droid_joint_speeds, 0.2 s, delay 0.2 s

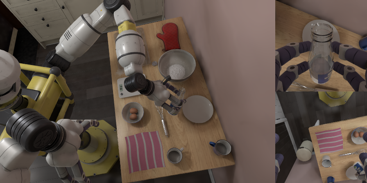R joints 145 27 -99 99 -40 99 149, 468 -130 1255, 0 0 -100, -21 98 0, 202, tips 29 -117 235, 29 116 235, -29 116 235, -29 -116 235. L joints 122 40 -116 117 -112 75 32, 786 297 947, 62 17 -77, 56 -77 29, 41, tips 30 33 233, 29 -33 233, -29 -43 234, -29 43 234. Torso joints 492. Camera 814 -168 2014, -23 40 -89, 96 25 -14

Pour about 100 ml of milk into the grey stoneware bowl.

[0.00, -0.01, 0.00, -0.01, 0.00, 0.01, 0.00, 0.00, 0.000, 0.000, 0.000, 0.000, 0.000, 0.000, 0.000, 0.000, 0.000, 0.000, 0.000, 0.000, -0.10, -0.68, -0.14, -0.40, -0.24, 0.25, 0.08, 0.87, 0.000, 0.000, 0.000, 0.000, 0.000, 0.000, 0.000, 0.000, 0.000, 0.000, 0.000, 0.000, -0.004]
